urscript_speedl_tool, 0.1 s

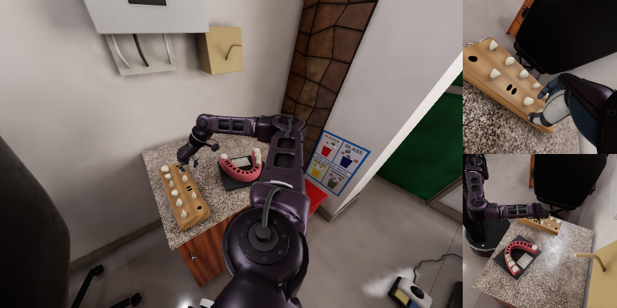R -168 431 446, -4 99 13, -88 2 -47, 19, tips 13 17 105, 13 61 105, 5 37 62, -8 34 55, -17 33 50. Base. Head -69 39. Camera 541, 0 63 78, 100 0 0

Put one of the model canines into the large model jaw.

speedl(in_tool([-0.009, 0.062, 0.061, -0.03, -0.03, -0.12]), a=5)
rq_move(195)
set_thumb([0.000, 0.000, 0.000])
set_index([0.000, 0.000, 0.000])
set_middle([0.000, 0.000, 0.000])
set_ring([0.000, 0.000, 0.000])
set_little([0.000, 0.000, 0.000])
set_base([0.000, 0.000, 0.00])
set_head([0.00, 0.00])
